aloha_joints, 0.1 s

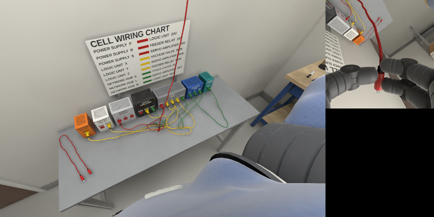R joints 135 70 -91 114 -79 57 18, 549 -303 761, 0 68 -73, -76 47 44, 3, tips 0 -14 159, 15 10 160, -15 14 161. Torso joints 840. Base. Head -26 52. Camera 122 -45 829, 56 -27 -79, -44 -90 -1
[2.354, 1.219, -1.581, 1.985, -1.385, 1.003, 0.312, 0.02, 0.000, -0.014, 0.159, 0.015, 0.010, 0.160, -0.015, 0.014, 0.161, 0.840, 0.000, 0.000, 0.000, -0.451, 0.899]

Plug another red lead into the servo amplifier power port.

[2.343, 1.163, -1.551, 2.050, -1.334, 0.960, 0.435, 0.00, 0.000, 0.005, 0.146, 0.015, -0.006, 0.150, -0.015, -0.003, 0.151, 0.840, 0.000, 0.000, 0.000, -0.452, 0.899]
